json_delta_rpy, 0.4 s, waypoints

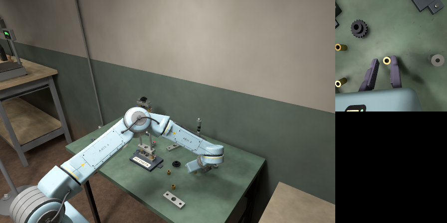R 669 -157 33, 25 52 -81, 91 -41 1, 28. Base. Camera -26 -592 767, 67 58 -47, 63 -77 -5

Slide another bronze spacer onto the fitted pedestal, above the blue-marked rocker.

{"arm": {"position": {"x": -0.6, "y": 0.5, "z": -16.2}}, "base": {"forward": -0.2, "left": 0.0, "turn_left": 0.0}}
